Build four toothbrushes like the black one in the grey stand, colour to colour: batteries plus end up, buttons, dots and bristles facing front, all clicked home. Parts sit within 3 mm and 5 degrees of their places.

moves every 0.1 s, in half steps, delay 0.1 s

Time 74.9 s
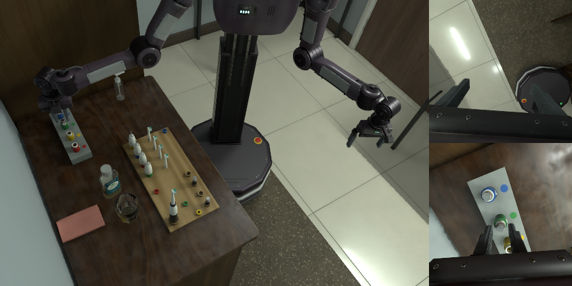C553 R375792488500600500596500529028e457726516 L667789468500600500400500496110e609740538

R574440482500482500500
R603454474500476500500
R617472471501470498500
R621486471501468498500
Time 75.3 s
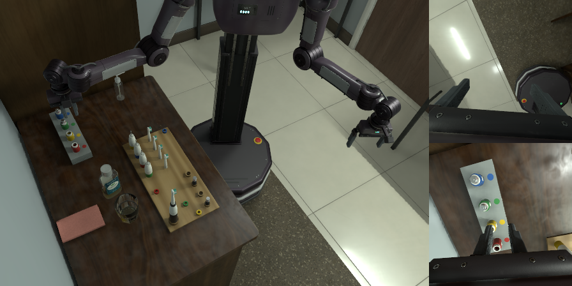C553 R389780484499600500591501541028e464733527 L667789469500600500400500496110e609740538

R622496469499464497500
R623500467499462497500
R622502464501460498500
R621502462501460498500
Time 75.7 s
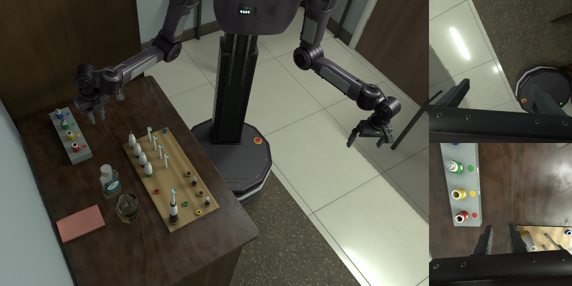C553 R416779477500600500577501564028e474737538 L667789468500600500400500496110e610740538

R618502459500458500500
R617502454500456500500
R614502451499458497500
R613502448499458497500
